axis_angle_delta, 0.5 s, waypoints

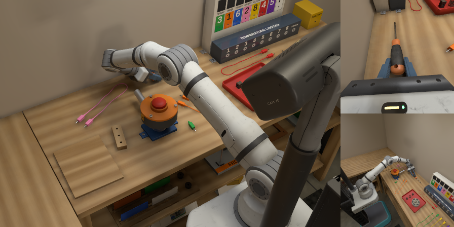R 746 -56 867, -2 -79 -62, -100 3 0, 33. Base. Camera -334 593 1920, 59 -39 -71, -53 -84 2

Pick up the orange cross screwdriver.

position: -1.6 -2.1 7.3; rotation: 1.00 -0.03 0.00 20.7; gripper: 2.7
base: 0.0 0.0 0.0
